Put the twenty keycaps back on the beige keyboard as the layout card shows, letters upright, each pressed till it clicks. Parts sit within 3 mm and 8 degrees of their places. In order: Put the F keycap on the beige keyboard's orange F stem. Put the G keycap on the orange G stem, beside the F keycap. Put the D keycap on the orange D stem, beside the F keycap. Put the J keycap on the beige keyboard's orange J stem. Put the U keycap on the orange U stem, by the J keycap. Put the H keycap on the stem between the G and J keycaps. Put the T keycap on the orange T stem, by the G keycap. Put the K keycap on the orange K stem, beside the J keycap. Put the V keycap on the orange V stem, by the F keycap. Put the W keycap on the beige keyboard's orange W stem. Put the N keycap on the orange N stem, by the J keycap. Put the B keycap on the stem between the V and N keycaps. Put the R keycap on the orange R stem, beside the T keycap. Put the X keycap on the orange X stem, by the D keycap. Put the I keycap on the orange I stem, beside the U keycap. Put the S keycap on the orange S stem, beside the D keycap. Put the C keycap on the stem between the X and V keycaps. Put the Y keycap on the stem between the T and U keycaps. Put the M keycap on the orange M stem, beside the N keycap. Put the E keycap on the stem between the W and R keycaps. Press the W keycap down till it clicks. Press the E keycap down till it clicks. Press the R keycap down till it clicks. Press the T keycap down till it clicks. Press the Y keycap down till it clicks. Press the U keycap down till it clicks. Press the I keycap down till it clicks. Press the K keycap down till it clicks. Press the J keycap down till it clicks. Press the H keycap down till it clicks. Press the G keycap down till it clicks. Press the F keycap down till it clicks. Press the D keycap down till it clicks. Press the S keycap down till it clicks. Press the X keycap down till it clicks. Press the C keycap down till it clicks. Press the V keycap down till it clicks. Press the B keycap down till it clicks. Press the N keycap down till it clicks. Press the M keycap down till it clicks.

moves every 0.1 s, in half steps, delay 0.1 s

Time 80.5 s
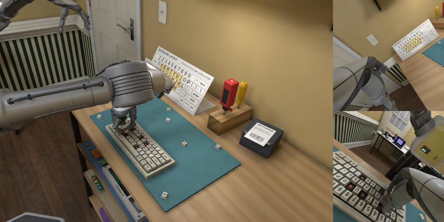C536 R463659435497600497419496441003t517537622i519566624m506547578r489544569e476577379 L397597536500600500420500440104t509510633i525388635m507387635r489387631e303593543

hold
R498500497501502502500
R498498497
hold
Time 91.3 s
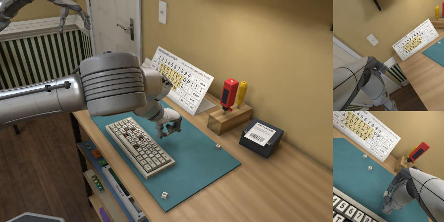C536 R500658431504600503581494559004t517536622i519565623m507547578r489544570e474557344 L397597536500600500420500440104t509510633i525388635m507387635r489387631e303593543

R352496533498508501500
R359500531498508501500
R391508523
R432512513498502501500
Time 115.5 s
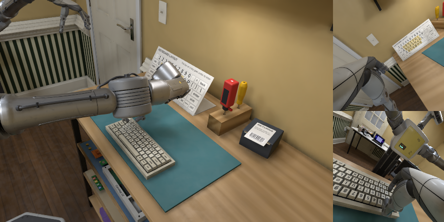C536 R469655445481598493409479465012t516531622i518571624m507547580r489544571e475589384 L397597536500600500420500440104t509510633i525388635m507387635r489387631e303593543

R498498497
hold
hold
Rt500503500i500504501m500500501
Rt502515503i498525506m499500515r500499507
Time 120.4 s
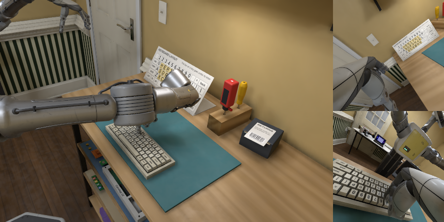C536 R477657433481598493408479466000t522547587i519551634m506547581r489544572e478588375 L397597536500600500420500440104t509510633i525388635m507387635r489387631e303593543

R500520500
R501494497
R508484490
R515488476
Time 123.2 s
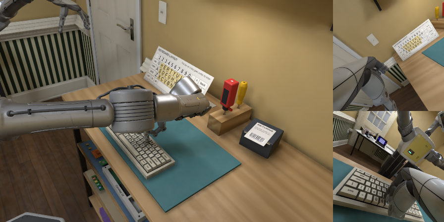C536 R485658421481598493408479466000t522547587i519550634m506547581r489544572e479588368 L397597536500600500420500440104t509510633i525388635m507387635r489387631e304593543

hold
hold
hold
hold
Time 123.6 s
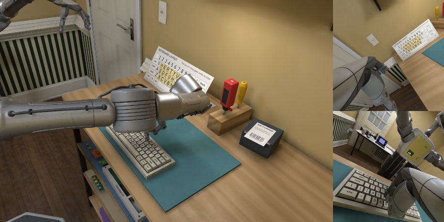C536 R485656421481598493408479466000t522547587i519551634m506547581r489544572e479587367 L397597536500600500420500440104t509510633i525388635m507387635r489387631e304593543

R489502486
R478504474
R481508479
R492514491
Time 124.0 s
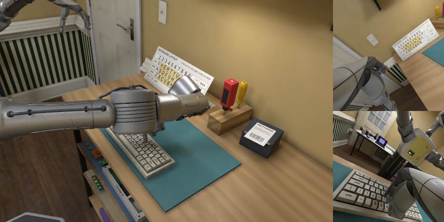C536 R483657419481598493408480466000t522547587i519551634m506547581r489544572e480586364 L397597536500600500420500440104t509510633i525388635m507387635r489387631e304593543

R499524498
R500526500
R499508498
R498486501
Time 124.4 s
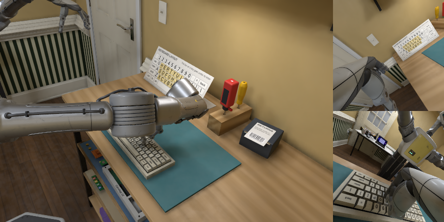C536 R482658418481598493408479466000t522547587i519550634m506547581r489544572e480587364 L396597536500600500420500440104t509510633i525388635m507387635r489387631e304593543

R490484514
R480492525500500500500
R480504517
R492512505
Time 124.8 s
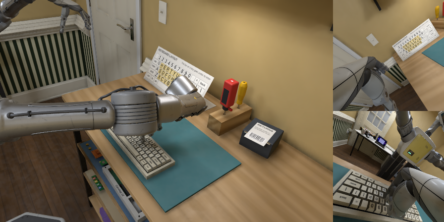C536 R481657421481598492408479466000t522547587i519551634m506547581r489544572e480586365 L397597536500600500420500440104t509510633i525388635m507387635r489387631e304593543

R499524498
R501526497
R500508496
R499486498
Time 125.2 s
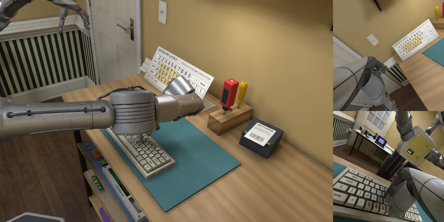C536 R479658422480598492408479466000t522547587i519550634m506547581r489544572e479588366 L396597536500600500420500440104t509510633i525388635m507387635r489387631e304593543

R491484513
R480492525e496494524
R480506517
R492512505
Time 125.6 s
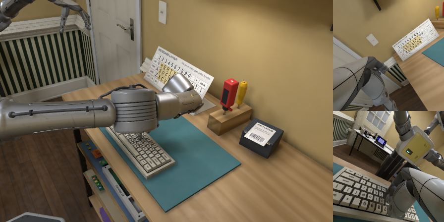C536 R478657425480598492408479466000t522547587i519551634m506547581r489544572e479586368 L397597536500600500420500440104t509510633i525388635m507387635r489387631e304593543

R498524497
R500528496
R501508497
R500486500
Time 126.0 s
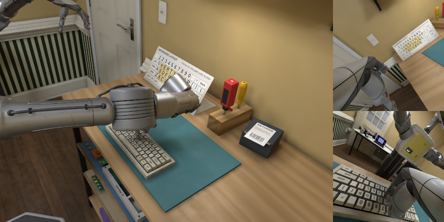C536 R477658426480598492408479466000t522547587i519550634m506547581r489544572e479587369 L396597536500600500420500440104t509510633i525388635m507387635r489387631e304593543

R490484511
R479492523
R480506517
R492512505
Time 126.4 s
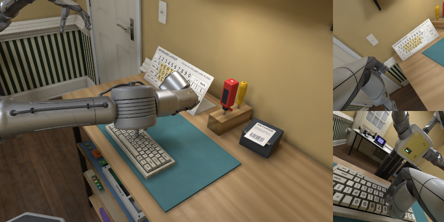C536 R475657429480598492408479466000t522547587i519551634m506547581r489544572e479587370 L397597536500600500420500440104t509510633i525388635m507387635r489387631e304593543

R499524498
R501528497
R501508497
R500486500
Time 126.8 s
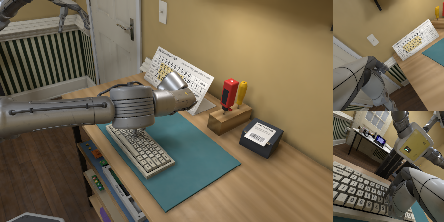C536 R474658430480598492408479466000t522547587i519551634m506547581r489544572e478588372 L396596536500600500420500440104t509510633i525388635m507387635r489387631e304593543

R490484514
R479492523
R481506515
R491514504
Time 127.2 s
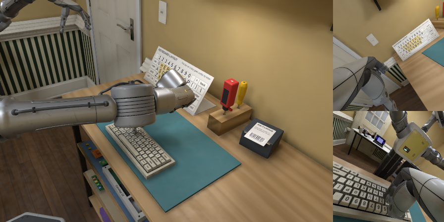C536 R472657433480598492408479466000t522547587i519551634m506547581r489544572e478587373 L397597536500600500420500440104t509510633i525388635m507387635r489387631e304593543

R499524498
R501528497
R501508497
R500486500
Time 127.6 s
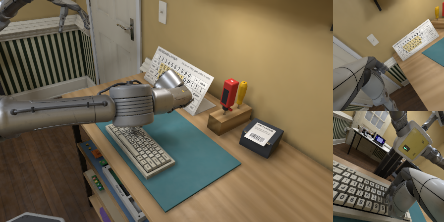C536 R471658434480598492408479466000t522547587i519550634m506547581r489544572e478589375 L396597536500600500420500440104t509510633i525388635m507387635r489387631e304593543

R491484513
R481492522
R479506516
R491512504
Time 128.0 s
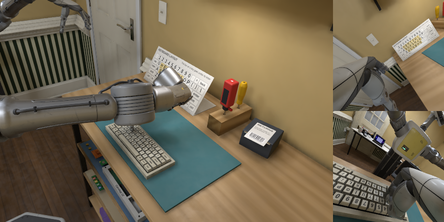C536 R470657437480598492408479466000t522547587i519551634m506547581r489544572e478588376 L397597536500600500420500440104t509510633i525388635m507387635r489387631e304593543

R499524498
R501528497
R501508497e498500508
R500486500
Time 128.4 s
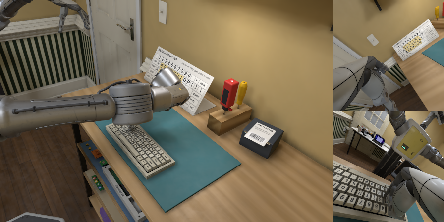C536 R468658438480598492408479466000t522547587i519550634m506547581r489544572e477589378 L396596536500600500420500440104t509510633i525388635m507387635r489387631e304593543

R491484513
R481492522
R481506515
R491514504
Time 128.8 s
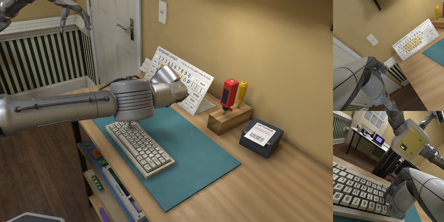C536 R467657441480598492408479466000t522547587i519551634m506547581r489544572e477588380 L397597536500600500420500440104t509510633i525388635m507387635r489387631e304593543

R499524498
R501528497
R501508497
R501486494
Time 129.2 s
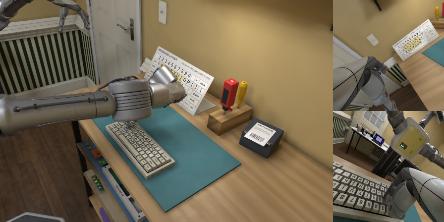C536 R465658441480598492408479466000t522547587i519550634m506547581r489544572e476589381 L396596536500600500420500440104t509510633i525388635m507387635r489387631e303593543

R491484479
R482492464
R484504468
R493512485
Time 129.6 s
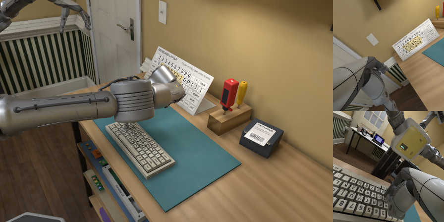C536 R464657438481598492408479466000t522547587i519551634m506547581r489544572e478587376 L397597537500600500420500440104t509510633i525388635m507387635r489387631e304593543

R499524498
R501528502
R500508500
R500486500
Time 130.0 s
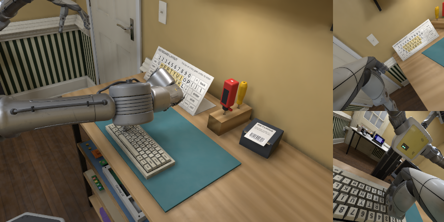C536 R463658436480598492408479466000t522547587i519551634m506547581r489544572e478588375 L396597536500600500420500440104t509510633i525388635m507387635r489387631e304593543

R502482499
R498486497
hold
hold
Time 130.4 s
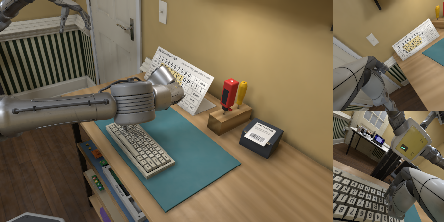C536 R463656437480598492408479466000t522547587i519551634m506547581r489544572e478587375 L397597536500600500420500440104t509510633i525388635m507387635r489387631e304593543

hold
hold
R511502484
R518504469
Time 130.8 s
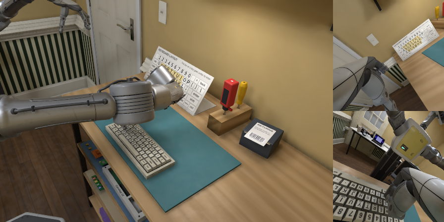C536 R463656437481598492408479466000t522547587i519551634m506547581r489544572e478587375 L397597536500600500420500440104t509510633i525388635m507387635r489387631e303593543

R516508473
R504516488501498502500
R499526498
R500526500
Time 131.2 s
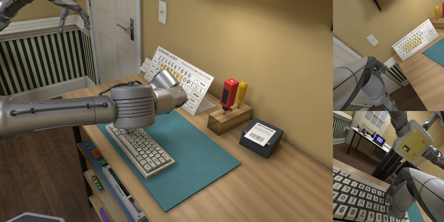C536 R466658433480598493409479465000t522547587i519551634m506547581r489544572e479587372 L397597536500600500420500440104t509510633i525388635m507387635r489387631e303593543

R499506498
R501486494
R511484484i499503501e501484487
R517492470i499502500
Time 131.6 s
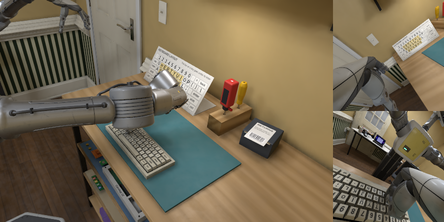C536 R466657433480598492409478465000t522547587i519551634m506547581r489544572e478588372 L397597536500600500420500440104t509510633i525388635m507387635r489387631e304593543

R512506474i500501500
R504514488
R499524498
R500528500i499503501
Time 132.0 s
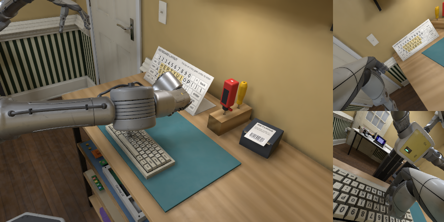C536 R469658429480598493409478465000t522547587i519552634m506547581r489544572e479587369 L397597536500600500420500440104t509510633i525388635m507387635r489387631e303593543

R500508500
R502488496i499503501
R511486484
R517492470i501497499
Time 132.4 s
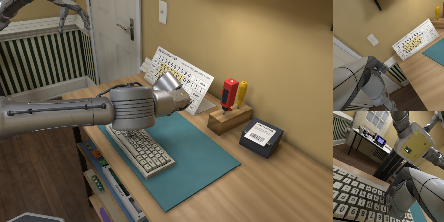C536 R469657429480598492409478465000t522547587i518554635m506547581r489544572e479587369 L397597536500600500420500440104t509510633i525388635m507387635r489387631e304593543

R510504475
R502514489
R499524498i500498500
R500528500i499500500
